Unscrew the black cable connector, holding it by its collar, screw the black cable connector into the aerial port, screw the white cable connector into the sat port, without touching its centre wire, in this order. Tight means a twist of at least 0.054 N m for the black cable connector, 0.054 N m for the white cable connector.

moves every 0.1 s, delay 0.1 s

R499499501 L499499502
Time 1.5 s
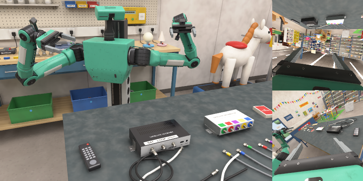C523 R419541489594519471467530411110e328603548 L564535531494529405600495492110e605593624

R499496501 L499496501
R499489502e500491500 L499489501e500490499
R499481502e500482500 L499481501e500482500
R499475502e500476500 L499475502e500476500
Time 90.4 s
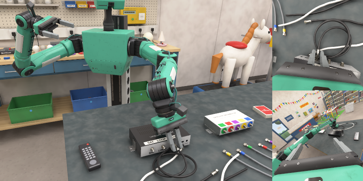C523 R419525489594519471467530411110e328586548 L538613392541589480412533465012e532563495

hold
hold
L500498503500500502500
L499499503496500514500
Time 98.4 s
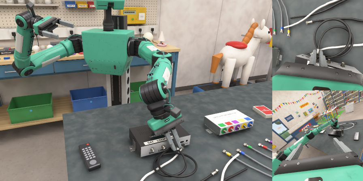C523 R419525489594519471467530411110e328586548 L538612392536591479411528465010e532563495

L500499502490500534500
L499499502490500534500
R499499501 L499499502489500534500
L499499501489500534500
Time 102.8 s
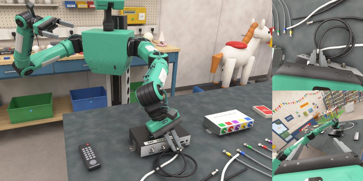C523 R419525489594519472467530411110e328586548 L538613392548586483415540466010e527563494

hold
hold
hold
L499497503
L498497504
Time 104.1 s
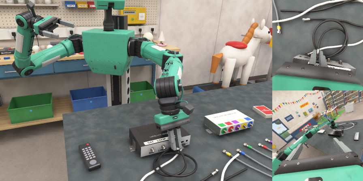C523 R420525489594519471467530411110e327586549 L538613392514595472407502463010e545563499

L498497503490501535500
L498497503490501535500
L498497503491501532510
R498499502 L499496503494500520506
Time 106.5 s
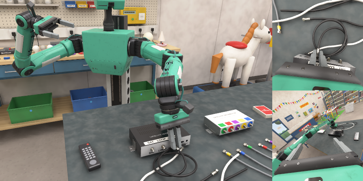C523 R420525489594519471467530411110e327586549 L537612393507595470407495463010e551564501

L498499502490500534500
L498499501490500534500
L498499501490501531510
L499498501493500520506
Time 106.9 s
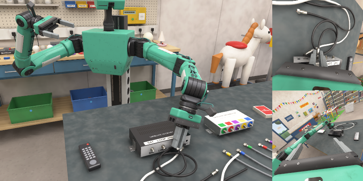C523 R420525489594519471467530411110e327586548 L537612393463581455421447469010e566574510

hold
hold
L500499502501500497500
L500500502505500486500e485485489
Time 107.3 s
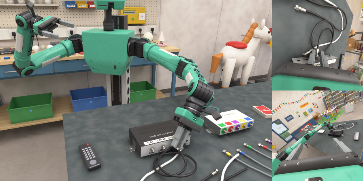C523 R419525489594519471467530411110e327586549 L537612392459578454424442470016e567575511

L499499502509500473500
L498497502510500466500
L499497503510499465500
L501498502510499464500
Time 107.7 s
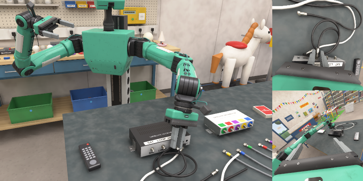C523 R419525489594519471467530411110e327586548 L537612393495594466408482464016e555566503

L501498502511500464500
L500498502511500464500
L499497503510500467491
L499496503506500478500
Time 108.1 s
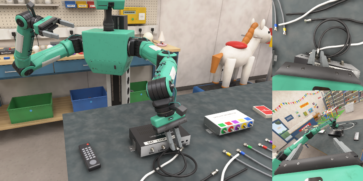C523 R419525489594519471467530411110e328586548 L538612393541589482412533465011e532562495

hold
hold
L500497503499500503500
L500498503496500514500
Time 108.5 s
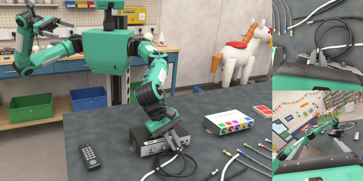C523 R419525489594519471467530411110e327586549 L538612393547587484415539466010e528562494

L499498503492500526500e547500510
L499499502490500533500
L499499502489500534500
L499499502489500534500
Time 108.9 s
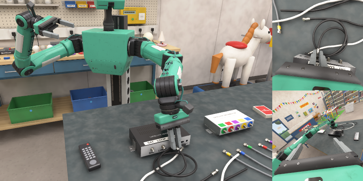C523 R420525490594519471467530411110e327586549 L537612393507595470407495463010e551565501

L498499502490500534500e538520518
L498499501490501534500
L498498501491501532510
L499498501494500520506
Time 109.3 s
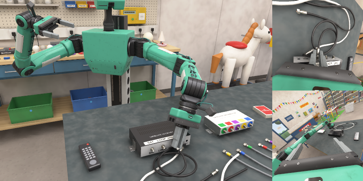C523 R420525489594519471467530411110e327586549 L537612393463581455421447469021e566574510

L500499502498500505500
L498499502504500487500
L499499502509499473500
R498499502 L499498502510499466500e463472476
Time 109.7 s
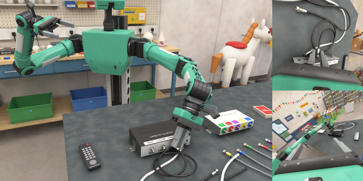C523 R420525489594519471467530411110e327586549 L537612393473587459416458467016e563571508

L500498502510500465500
L501498502511500464500
L501498503511499464500
R500499501 L500498503511500464500
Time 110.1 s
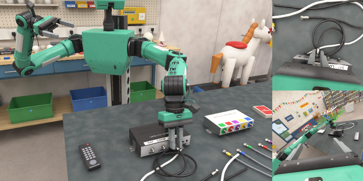C523 R419525489594519471467530411110e327586549 L537612393519595474407509463016e545563499

L500497503510500466491
L499496503506500478500
hold
hold
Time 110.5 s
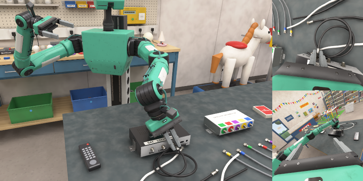C523 R419525489594519472467530411110e328586548 L537612393548586484415540466010e528562494

L500498503499500502500
L500498502496500513500
L499499502492500526500
L500499502490500533500e554505515
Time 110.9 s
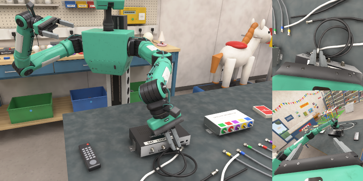C523 R419525489594519471467530411110e327586548 L537612393531593478409522464010e539562497

L500499502489500535500
L499499502490500535500
L498499501490500534500
L498499501490500534500
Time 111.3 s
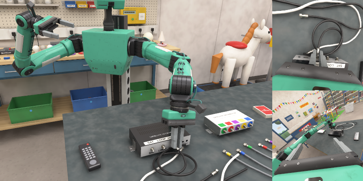C523 R420525489594519471467530411110e327586549 L537612393489593464410476464010e556566503

L498499501490500531510e526521517
L499498501493500520506
L500498502498500505500
L498500502504500487500
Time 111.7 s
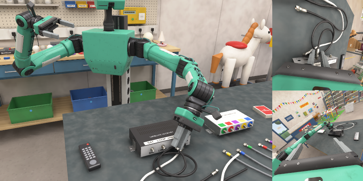C523 R420525489594519471467530411110e327586549 L537612392458578453425441470016e567574511

L499500502509500473500
L499498502511500466500
L500498502511499465500
R499499502 L500498502510499464500
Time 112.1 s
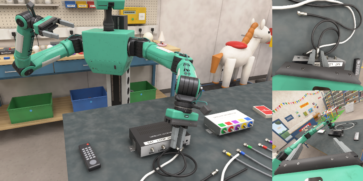C523 R419525489594519471467530411110e327586548 L537612393495594467408482464016e555566503

L501498502510499464500
L501498503511500464500
L500497503510500466491
L499496503506500478500
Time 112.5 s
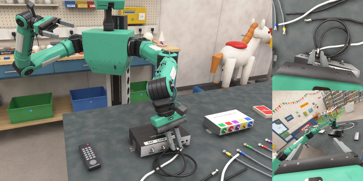C523 R419525489594519471467530411110e327586548 L538612393541589482412533465015e532562495

L499496503503500491500
hold
L500497503
hold
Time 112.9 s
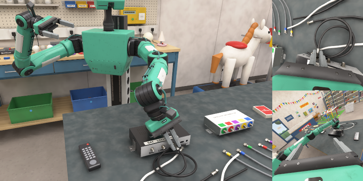C523 R419525489594519471467530411110e327586549 L537612393548587484415541466010e527563494

hold
L499497503
hold
L499498503499500502500
L499499502495500514500
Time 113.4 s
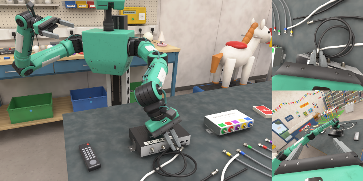C523 R419525489594519471467530411110e327586549 L537612393547587484415540466010e528562494

L500499502492500526500e546499510
L500499502490500533500
R500499501 L500499502490500535500
L499499502490500535500
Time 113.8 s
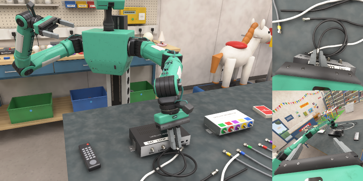C523 R419525489594519471467530411110e327586549 L537612393513595472407502464010e545563499

L499499501490500534500
L498499501490500534500
L498499501490500531510
L499498501493500520506
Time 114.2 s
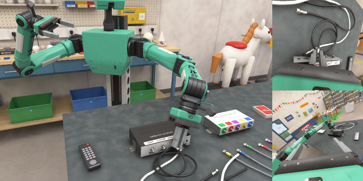C523 R420525489594519471467530411110e327586548 L537612393463581456421447469020e566574510

hold
hold
R498499502 L499500502501500497500
L500500502505500486500e485485489
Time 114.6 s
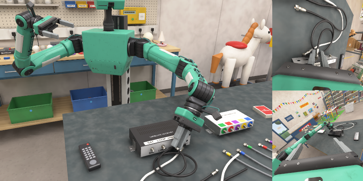C523 R419525489594519471467530411110e327586548 L537612393459578454424442470016e567576511

L500499502509500474500
L499497502510499466500
L499498502510499464500
R500499501 L500498502510499464500
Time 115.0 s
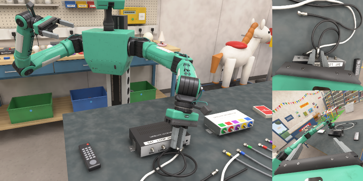C523 R419525489594519471467530411110e327586549 L537612393496594467408483464016e555566503

L501498502511500465500
L501498502511500465500
L500497503510500467491
L499496503506500478500
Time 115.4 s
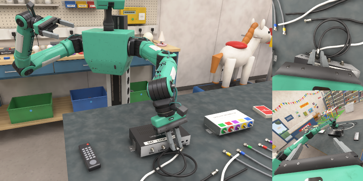C523 R419525489594519471467530411110e327586548 L538612393540590482412533465012e531562495

L499496503502500490500
L500497503500500498500
L500497503499500502500
L500498503496500514500
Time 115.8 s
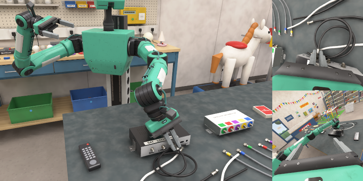C523 R419525489594519471467530411110e327586549 L538612393547587484415540466010e527563494

L499498503492500527500e549499510
L499498503489500534500
R501499502 L499498503489500535500
L499498502490500534500
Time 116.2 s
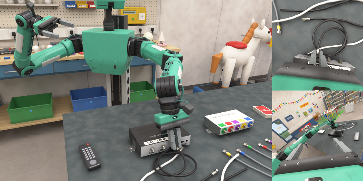C523 R420525489594519471467530411110e327586549 L537612393506595470407495463010e551564501

L498498502490500534500
R498499502 L498498502490501534500e532521518
L498498502491501532506
L499497502494500520500
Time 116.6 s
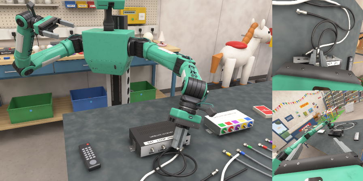C523 R420525489594519471467530411110e327586549 L537612392462581456421446469016e566573510

L500498502
hold
R499500501 L499500501501500497500
L499500502504500486500
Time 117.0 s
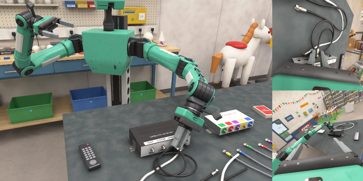C523 R419525489594519471467530411110e327586549 L537612393459579454424442470016e567575511

L499499502508500474500
L499498502510499466500
L500498502511499464500
L500498502511499464500
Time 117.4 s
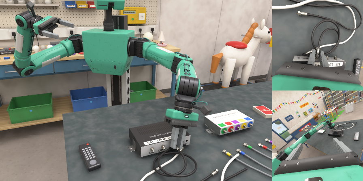C523 R419525489594519471467530411110e327586549 L537612393496594467408483464016e555566503

L501497502511500465500
L501497502511500464500
L500497503510500466491
L498497503506500478500
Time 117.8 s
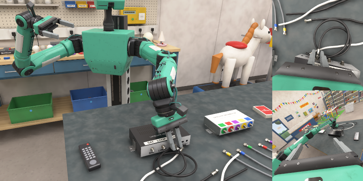C523 R419525489594519471467530411110e327586548 L538612393541589482412533466013e531563495

R500499502
hold
L500497503499500502500
L500498503496500513500
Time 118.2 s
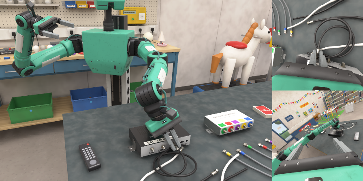C523 R419525489594519471467530411110e327586549 L538612393547587484415540466010e527563494

L499499503492500526500e549499511
L499499503489500533500
L499499502489500535500
L499499502490500535500
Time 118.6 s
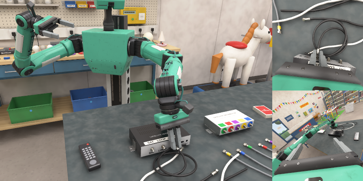C523 R420525489594519471467530411110e327586549 L537612393507595470407495463010e551564501

L498499502490500534500
L498499502490500534500e533521519
L498498502491501532506
L499498502494501520500
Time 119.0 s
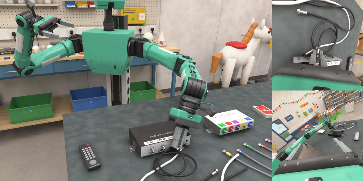C523 R420525489594519471467530411110e327586549 L537612393462581455422446469016e566573510

hold
hold
L499499502501500497500
L499500502505499486500
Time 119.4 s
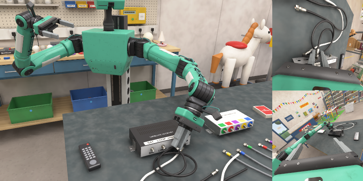C523 R419525489594519471467530411110e327586549 L537612393458579454424442470017e567575511

L499499502508499474500
L498497502510499467500
L500498502511499464500
L501498502511500464500
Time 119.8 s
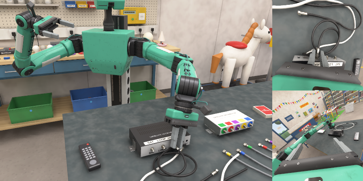C523 R419525489594519471467530411110e327586549 L537612393495594467408483464016e555566503

L501498502511500464500
L501498502510500464500
L499497502509500466491
L499496503506500478500
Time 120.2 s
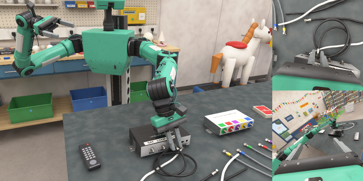C523 R419525489594519471467530411110e327586548 L538612393536591480410528465016e538563497

hold
hold
L500497503499500502500
L499498503496500513500
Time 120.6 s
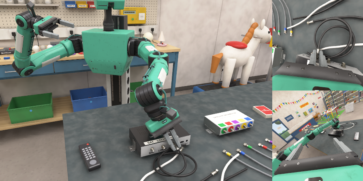C523 R420525489594519471467530411110e327586549 L538612393547587484415539466010e528563494

L499498503492499526500e545498510
L499498503490500534500
L499498502490500535500
R499499501 L499498502490500534500
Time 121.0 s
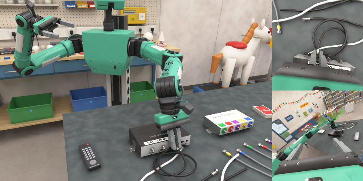C523 R420525489594519471467530411110e327586549 L537612393506595470407495463010e550564501

L498498502490500534500
L498498502489501534500
L498497502490501531506
L499497502494500520500
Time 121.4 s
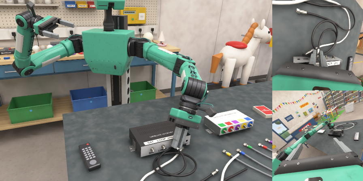C523 R420525489594519471467530411110e327586548 L537612393467584457419452468010e563571508

hold
hold
L499500502501500497500
L499500502504500486500e487485490
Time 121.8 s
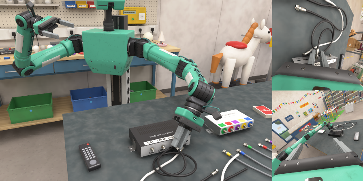C523 R419525489594519471467530411110e327586549 L537612393458579454424442470016e567575511

L500500502508499474500
L499498502510499466500
L500498502511499464500
L500498502511500464500
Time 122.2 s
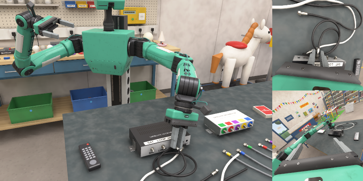C523 R419525489594519471467530411110e327586548 L537612393496594467408483464016e555566503

L501498502511500465500
L501498502510500465500
L500497502509500466491
L499496503506500478500
